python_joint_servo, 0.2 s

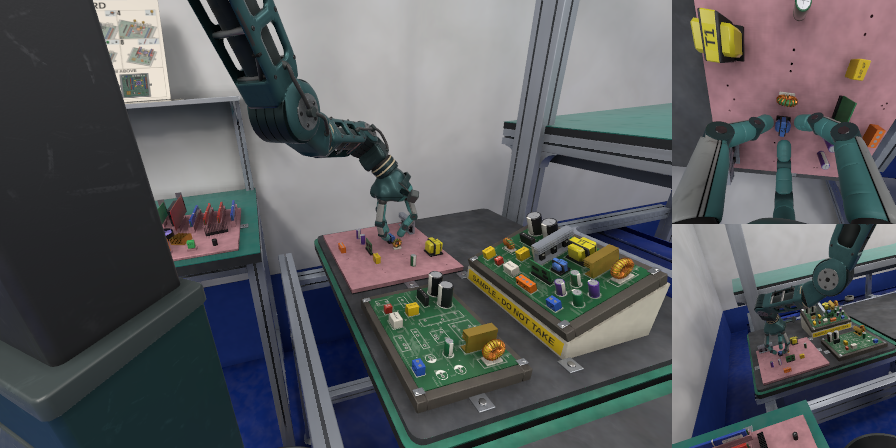R joints 6 21 59 -40 -67 -101, 501 -113 -11, 0 0 -100, -28 96 0, 30, tips 0 -23 152, 20 12 152, -20 12 153. Torso joints 828. Base. Camera -208 -304 334, 83 40 -40, 41 -91 -6
arm.servo_j([0.112, 0.359, 1.030, -0.698, -1.177, -1.763])
arm.gripper.move(0.030)
arm.move_thumb(0.000, -0.023, 0.152)
arm.move_index(0.020, 0.012, 0.152)
arm.move_middle(-0.020, 0.012, 0.153)
torso.move(0.828)
base.move(0.000, 0.000, 0.000)

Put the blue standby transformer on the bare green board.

arm.servo_j([0.112, 0.367, 0.989, -0.708, -1.151, -1.737])
arm.move_middle(-0.020, 0.011, 0.153)
